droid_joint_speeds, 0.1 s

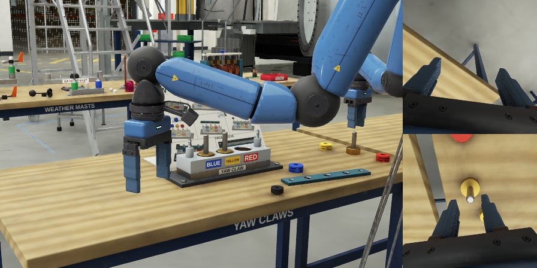R joints 58 10 93 0 -103 -36, 300 -571 107, 0 0 -100, 38 93 0, 39. L joints 25 17 91 0 -108 -25, 490 409 149, 0 0 -100, 0 100 0, 94. Torso joints 834. Base. Camera -67 1209 463, 47 -85 -22, -88 -48 1

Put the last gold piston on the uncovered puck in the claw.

[-0.01, -0.01, -0.28, 0.00, 0.30, 0.01, 0.59, 0.00, 0.00, 0.00, 0.00, 0.00, 0.00, 0.00, 0.000, 0.000, 0.000, 0.00]
